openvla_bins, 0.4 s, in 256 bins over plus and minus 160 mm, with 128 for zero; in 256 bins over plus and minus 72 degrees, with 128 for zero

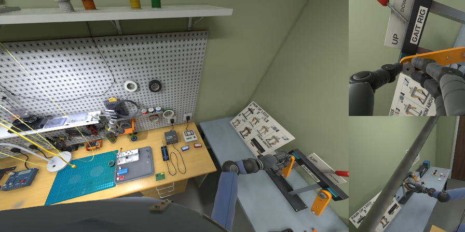R 664 256 692, 98 -10 16, -1 83 56, 16, tips 0 -20 177, 15 18 178, -15 19 178. Base. Camera 959, 0 -69 -73

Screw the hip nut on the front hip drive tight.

127 128 129 80 133 120 41 128 123 129 128 133 128 128 133 128 128 128 128
